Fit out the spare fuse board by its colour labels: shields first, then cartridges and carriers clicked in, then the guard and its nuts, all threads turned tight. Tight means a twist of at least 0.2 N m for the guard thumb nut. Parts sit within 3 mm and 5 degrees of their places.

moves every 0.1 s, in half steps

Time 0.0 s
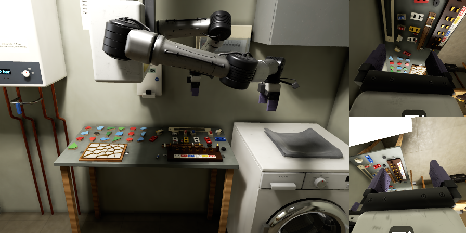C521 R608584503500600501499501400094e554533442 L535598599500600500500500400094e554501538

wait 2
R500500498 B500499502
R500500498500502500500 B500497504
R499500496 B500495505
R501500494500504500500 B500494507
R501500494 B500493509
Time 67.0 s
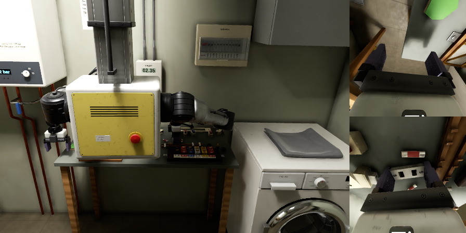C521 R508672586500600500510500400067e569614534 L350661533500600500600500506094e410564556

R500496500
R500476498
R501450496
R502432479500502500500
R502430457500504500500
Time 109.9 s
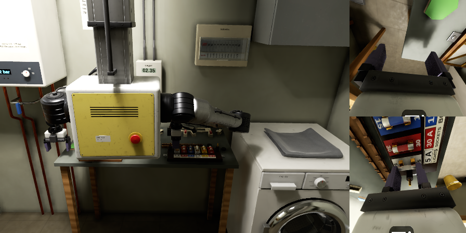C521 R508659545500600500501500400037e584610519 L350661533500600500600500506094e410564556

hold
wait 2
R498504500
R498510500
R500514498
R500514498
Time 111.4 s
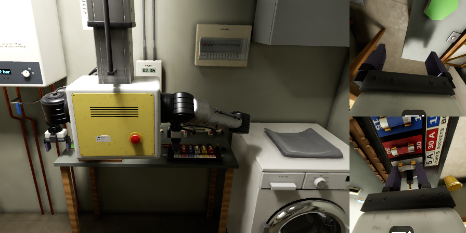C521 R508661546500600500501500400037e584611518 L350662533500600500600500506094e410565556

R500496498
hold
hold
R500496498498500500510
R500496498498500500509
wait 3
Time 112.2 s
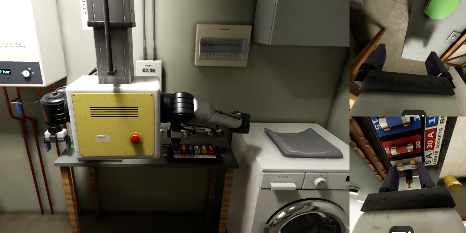C521 R508661545500600500501500400045e584611518 L350661533500600500600500506094e410564556

hold
R502492508
R504478520
R513476544502502500494
R523488575500504500500
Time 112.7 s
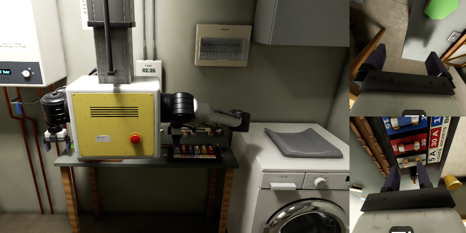C521 R509657550500600500501500400040e584609519 L350661533500600500600500506094e410564556

R529496596500504500500
R528500603500504500500
R528500603e481490530
R530500602500504500500e478492533
R530500604e474494536
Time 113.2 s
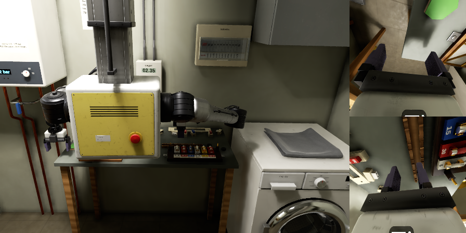C521 R515657574500600499498499400040e580607527 L350661533500600500600500506094e410564556

R528500605502504500500
R528500603
R530500600502504500500
R525508585
R515522556
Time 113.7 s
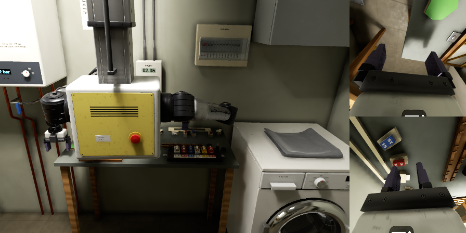C521 R524657603500600500494500400040e571606537 L350661533500600500600500506094e410564556

R508524529
R504514509
R500504502
hold
hold
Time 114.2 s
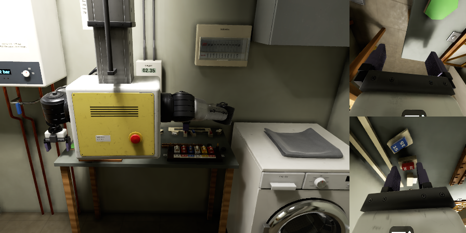C521 R525661607500600500494500400040e568607539 L350661533500600500600500506094e410564556

hold
R500516500
R498528500500502500500
R498530498
R498520498
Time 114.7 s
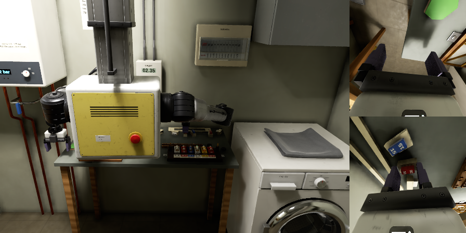C521 R524664607500600500493500400040e567609538 L350661533500600500600500506094e410564556

R500512500
hold
hold
R502500500500500500480
hold
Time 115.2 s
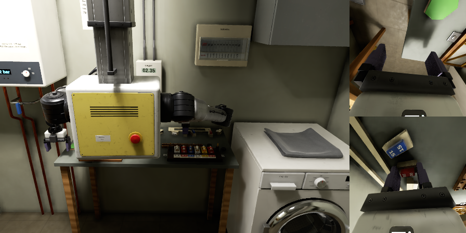C521 R524667607500600500493500400040e567610538 L350661533500600500600500506094e410564556

hold
hold
hold
hold
hold
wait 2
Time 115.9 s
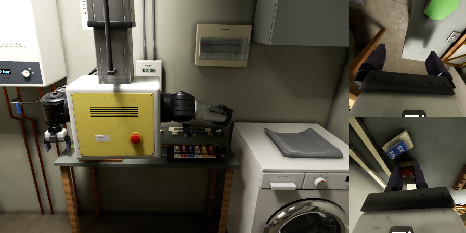C521 R524667607500600500493500400029e567610538 L350661533500600500600500506094e410564556

hold
R500496500
R500474498
R503450493
R515434475500498500500
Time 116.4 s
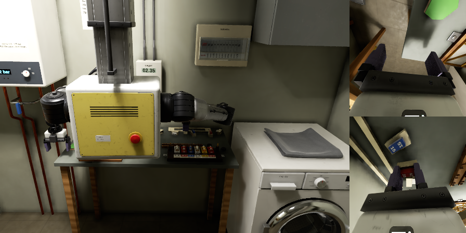C521 R525660606500600500493500400029e569607538 L350661533500600500600500506094e410564556

R527434450
R539458425498498500500
R546484412498496500500
R551498405
R551500405500498500500
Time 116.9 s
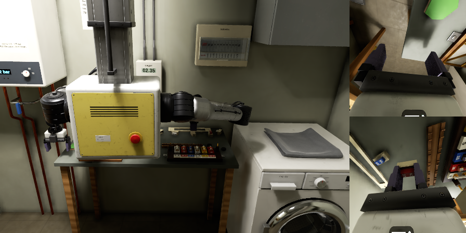C521 R535652587500600500496500400029e585601523 L350661533500600500600500506094e410564556

R550502403498496500500
R550502403
R551502405498498500500
R551500405500496500500
R549500405
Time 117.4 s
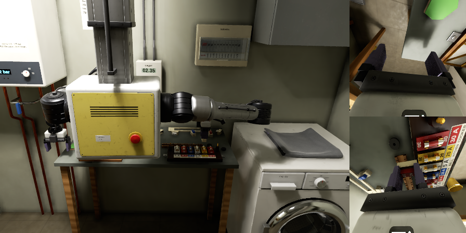C521 R549652562500600500499500400029e599590500 L350661533500600500600500506094e409564556

R548502411
R536510432498498500500
R522516457
R510512480
hold
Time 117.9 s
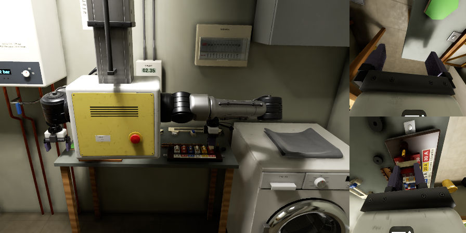C521 R557654546500600500501500400029e604580485 L350661533500600500600500506094e410564556

hold
hold
R500504502
R498506502
R498508500
R500508500
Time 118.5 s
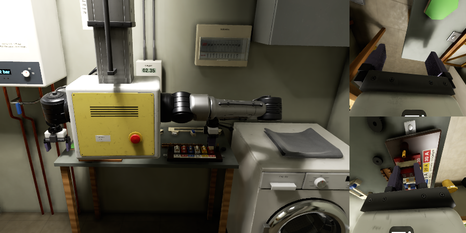C521 R557655546500600500501500400029e604580486 L350661533500600500600500506094e410564556

R500510500
R500512500
hold
hold
R500500500
hold
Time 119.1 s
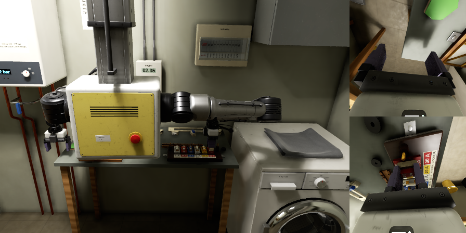C521 R557657546500600500500500400029e604581486 L350661533500600500600500506094e410564556

R500502500
R500508500
R500516500
R500520500
R500526498
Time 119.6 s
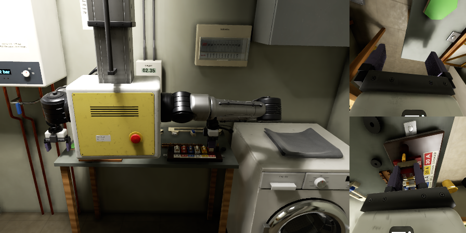C521 R557658546500600500501500400029e603582487 L350661533500600500600500506094e410564556

R500530498
R499534496
hold
R500530498
R500516500
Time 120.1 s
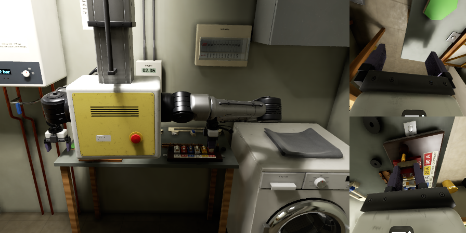C521 R557659546500600500501500400029e603582487 L350662533500600500600500506094e409565556

R500502500
R500498500
hold
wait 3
R500496502500500500510
R500496502500500500509
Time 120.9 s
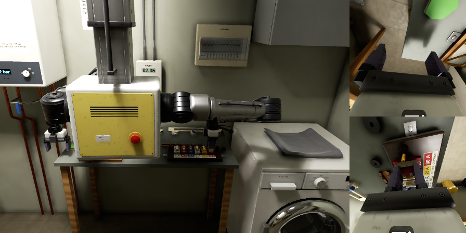C521 R557659546500600500501500400029e604582486 L350661533500600500600500506094e410564556

hold
hold
hold
hold
R496492501
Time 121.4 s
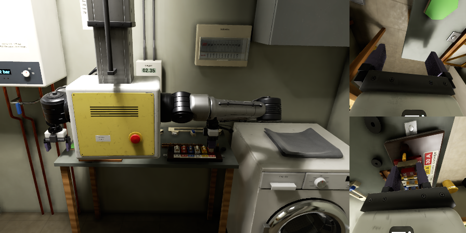C521 R557658546500600500501500400038e604581486 L350661533500600500600500506094e410564556

R489474508500502500500
R469470528500508500518
R441484554500516500500
R422498570500520500500
R415502576500522500500e461564595
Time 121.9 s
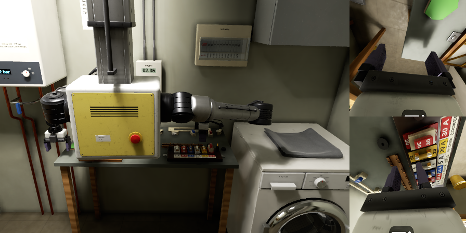C521 R544653558500600500488500401042e600590498 L350661533500600500600500506094e410564556

R417500575500524500500e453554597
R417498575500522500500
R416500573500522500500
R416500573502522500500
R416502573502522500500
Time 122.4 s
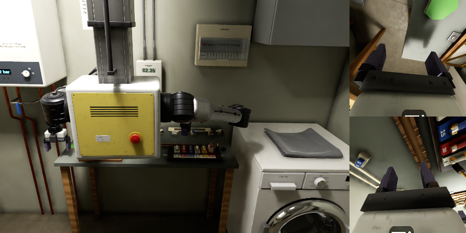C521 R521653578500600500468500405056e584604522 L350661533500600500600500506094e410564556

R417502575502522500500
R417504575500522500500
R418510573500522500500
R420518570502522500500
R422526570502522500500
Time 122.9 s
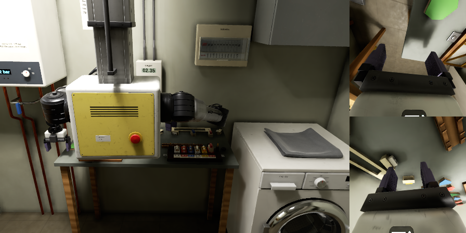C521 R499656598500600500449500414056e562611542 L350661533500600500600500506094e410564556

R434536558500518500500
R457544539500510500500
R470540526502504500500
R470528524
R465512527
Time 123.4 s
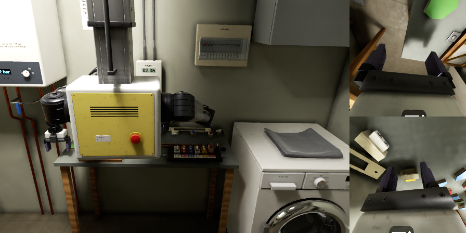C521 R488665607500600500442500418056e545615549 L350662533500600500600500506094e410564556

R463504528
R473500519
hold
R498500500
hold
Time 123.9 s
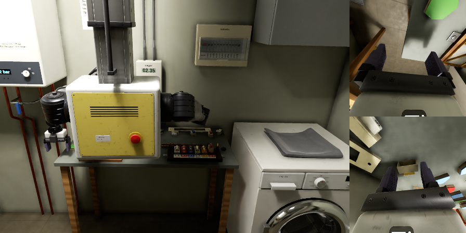C521 R482665611500600500443500418056e538614552 L350661533500600500600500506094e410564556

R500500500
R500508500
R500522500500502500500
R498530500
R498528500
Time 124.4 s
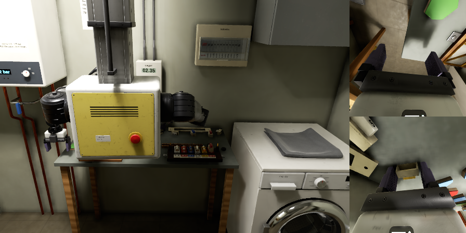C521 R482670611500600500442500419056e537616552 L350661533500600500600500506094e410564556

R500518500
hold
hold
R500500500500500502480
hold
R500500500500500500500
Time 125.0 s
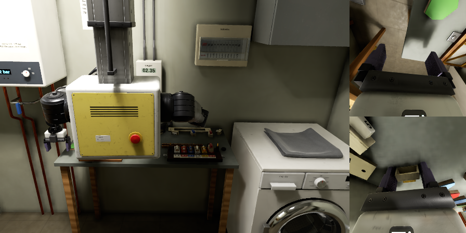C521 R482671611499600500442500419056e537617551 L350661533500600500600500506094e410564556

hold
hold
hold
R502498498
R513490491
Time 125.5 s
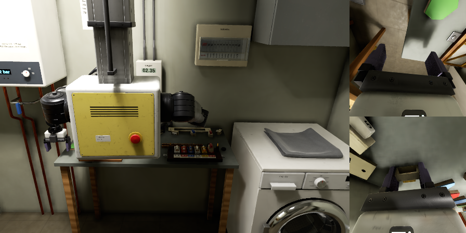C521 R482671610500600500442500419046e537617551 L350661533500600500600500506094e410564556

R525482483
R538478474
R543472469
R542450474500496500500
R543432480500492500500
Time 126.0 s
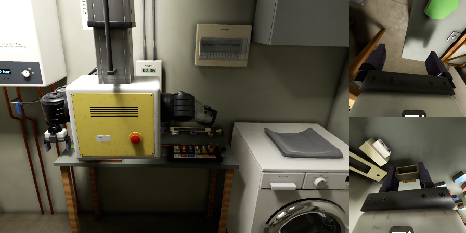C521 R491663604500600501443500418046e550614547 L350661533500600500600500506094e410564556

R564450473498486500500
R588482461498482500500
R601504452498480500500
R597514455500480500500
R581532464500482500500
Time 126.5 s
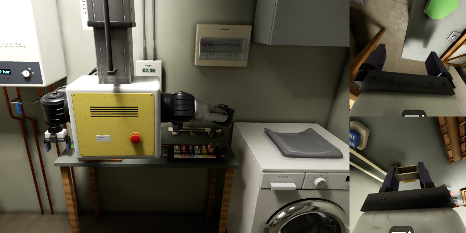C521 R513658594499600501457500410046e570609536 L350661533500600500600500506094e410564556

R560550474500488498500
R531554484498494498500
R511546494500498500500
R502526500
hold
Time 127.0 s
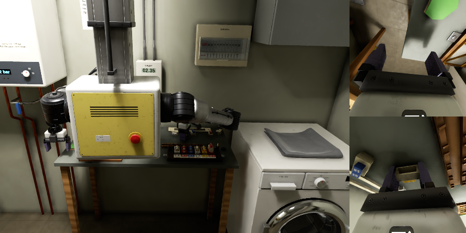C521 R522669591500600500462500407046e575611530 L350661533500600500600500506094e410564556

hold
hold
R498508500
R498514500500498500510
R498512500
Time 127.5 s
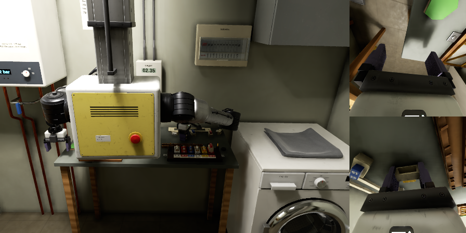C521 R522671591500600500463500407046e575612530 L350661533500600500600500506094e410564556

hold
hold
hold
hold
R502498500498500498514
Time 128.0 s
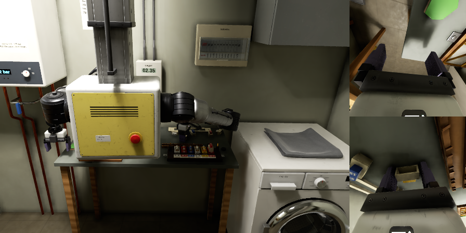C521 R522671591500600500463500407056e574612530 L350661533500600500600500506094e410564556

R500488500497500493500
R498478502493500483500
R496474503489500474500
R496474503488500468500
R496480501487500464500
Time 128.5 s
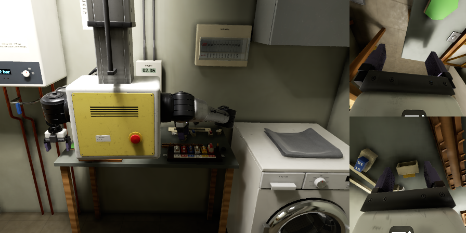C521 R521666591518598493463500407070e569610536 L350661533500600500600500506094e410564556

R496486501485500462486
R496490501485500464500e453486544
R496490501486500468500e459478541
R498492502489500476500e467478531
R498494502495500485500e477484521
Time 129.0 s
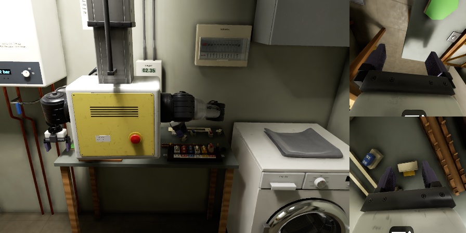C521 R520663591546587481463500407057e558606546 L350661533500600500600500506094e410564556

R500496500498500492500
hold
hold
hold
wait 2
R500516500e495498505
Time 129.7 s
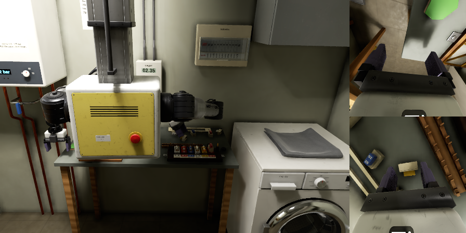C521 R520663591549585481463500407056e557605547 L350661533500600500600500506094e410564556

R498530500e493492507
R498530500e493492507
R500522500e493498505
R500512500e496498503
hold
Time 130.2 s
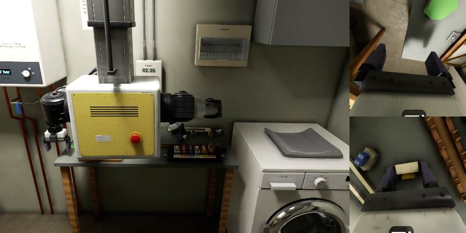C521 R520669591549585481463500407056e555604549 L350661533500600500600500506094e410564556

hold
R500500500500500500480
hold
hold
hold
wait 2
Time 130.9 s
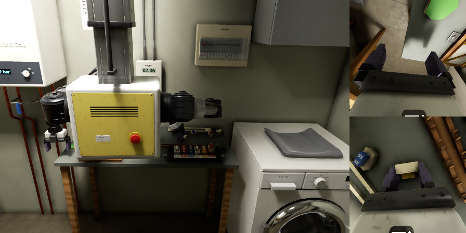C521 R520669591549585481463500407046e555604549 L350661533500600500600500506094e410564556

R500498500
R500484500501500506500
R500472500505500513500
R502474502511500524500
R502486500512500532500
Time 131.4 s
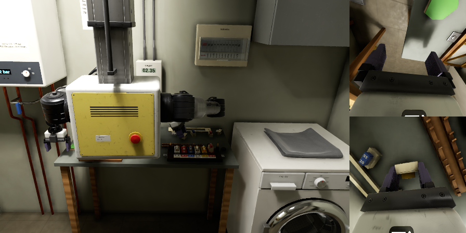C521 R520665592540590484463500407045e560602547 L350661533500600500600500506094e410564556

R500496498513500536500
R498500500515500536500
R500500502515500536500
R500500500515500536500
R500500500515500536500
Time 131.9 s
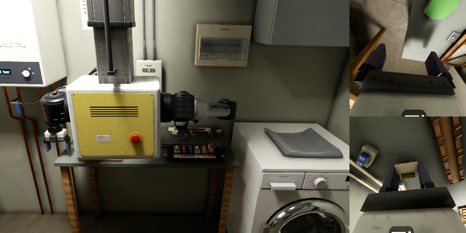C521 R520664592512599495463500407045e573602537 L350661533500600500600500506094e410564556

R498502500515500536500
R498500500515500536500
R500500500515500536500
R500500500513500536500
R500498500513500536500
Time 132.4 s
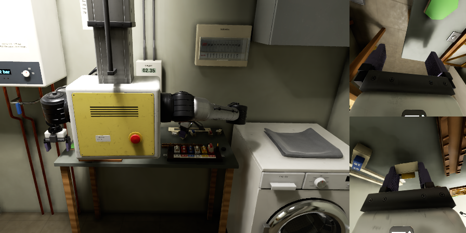C521 R520664591479597509463500407045e582603526 L350661533500600500600500506094e410564556

R500498500515500536500
R500498500515500536500
R500496500515500536500
R500496500515500536500
R500496498513500536500
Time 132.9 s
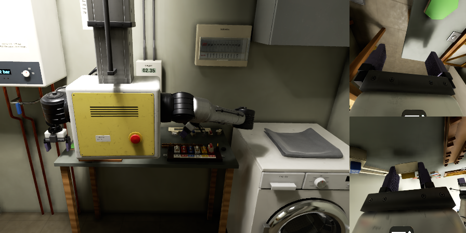C521 R520663592445581522463500407045e588605516 L350661533500600500600500506094e410564556

R500496498513500538500
R502500500515500536500
R502504500515502534500
R502512500512500528500
R500518500508500519500
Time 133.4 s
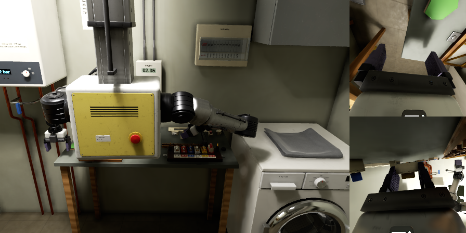C521 R520663591425559530462500407045e590611508 L350661533500600500600500506094e410564556

R500514500504500509500
hold
hold
hold
R498508500
